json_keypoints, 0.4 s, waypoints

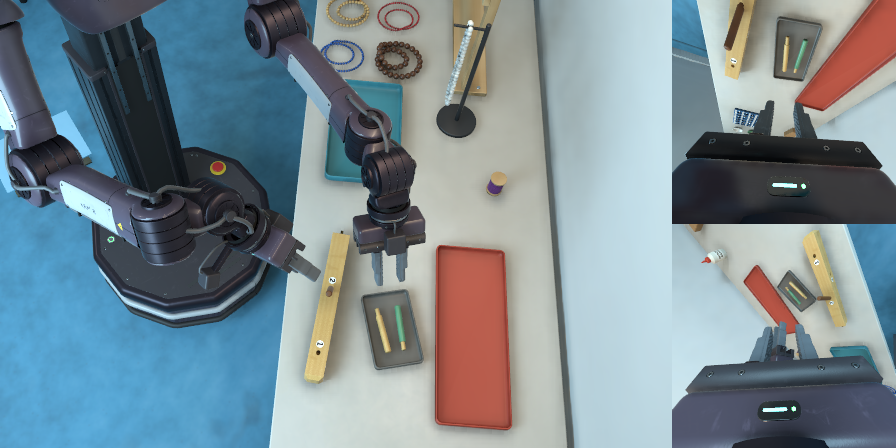R 612 -72 303, 45 40 -80, -84 -12 -53, 32. L 681 65 197, 41 -22 -88, 47 88 0, 28. Camera 949 -371 1334, -31 34 -89, 66 75 5
{"right": {"points": [558.5, -119.4, 398.7, 634.0, -68.5, 316.3, 590.2, -74.6, 288.9]}, "left": {"points": [632.1, 91.5, 303.3, 692.8, 85.8, 197.2, 670.1, 43.7, 197.2]}}

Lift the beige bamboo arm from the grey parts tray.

{"right": {"points": [558.2, -119.3, 304.7, 633.8, -68.4, 222.4, 590.1, -74.5, 194.9]}, "left": {"points": [631.7, 91.8, 208.2, 692.4, 86.2, 102.1, 669.8, 44.1, 102.2]}}
